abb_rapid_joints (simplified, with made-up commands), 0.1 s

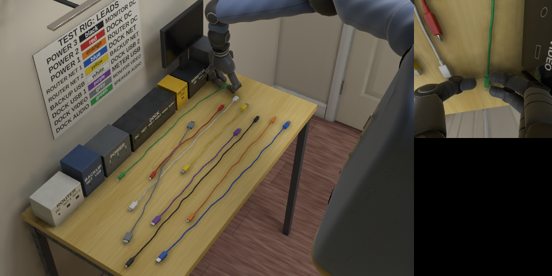R joints 68 43 -97 46 -65 -9 111, 851 -660 12, -2 -19 -98, 96 -27 3, 23, tips 0 -24 158, 15 20 160, -15 23 160. Torso joints 922. Base. Camera -13 810 1370, 39 -61 -69, -84 -55 0
MoveAbsJ [68.1,42.7,-96.6,46.4,-65.4,-8.5,111.0], v10, fine, tool0;
g_MoveTo 23.0;
Set_thumb [0.0,-24.0,158.3];
Set_index [15.2,19.8,159.7];
Set_middle [-15.2,23.2,159.8];
Set_torso [921.6];
Set_base [0.0,0.0,0.0];

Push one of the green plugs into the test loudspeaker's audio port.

MoveAbsJ [68.7,39.0,-97.7,39.8,-67.5,-6.5,108.1], v300, fine, tool0;
g_MoveTo 22.8;
Set_thumb [0.0,-22.0,158.3];
Set_index [15.2,23.4,160.2];
Set_middle [-15.2,21.8,159.9];
